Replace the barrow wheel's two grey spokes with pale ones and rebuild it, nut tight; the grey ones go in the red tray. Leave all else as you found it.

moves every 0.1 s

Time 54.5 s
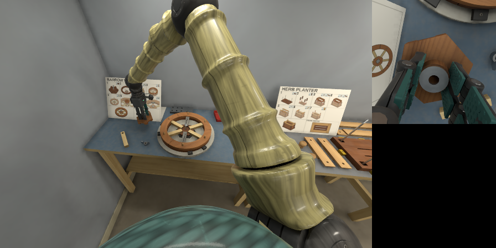C543 R427637417501600499488499401034e502507357 E476543

R493547501e485528512
R500536500
R502525500
R501517500
R501508500
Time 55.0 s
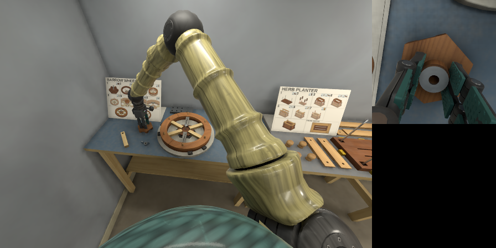C543 R425655417500600500488500401034e496518361 E476543

hold
hold
hold
R500501500501500500517
hold
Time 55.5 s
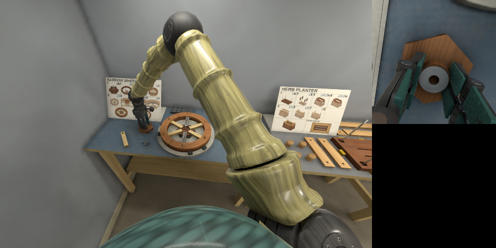C543 R425656417500600500487500401041e496518361 E476543

hold
hold
hold
hold
R500486500
R501471499
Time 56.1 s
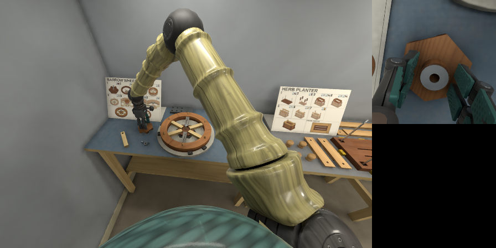C543 R425652417500600501487501401052e496517360 E476543

R509457493
R520452485500500500474
R532457478
R540467472
R546476468
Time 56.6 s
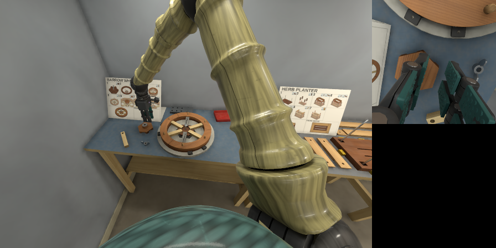C543 R440631406499600501488501401026e509495351 E476543

R547482465
R549487464e537471482
R550491464e537474482
R550494464e534476481
R550496464e531477480
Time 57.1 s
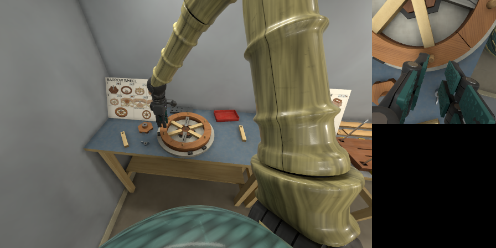C543 R466626387499600501488501401026e528478340 E476543

R550497463e530479479
R550500464e529482479
R547505466e523486483
R541511471e515491489
R526517481499500499500e501499499
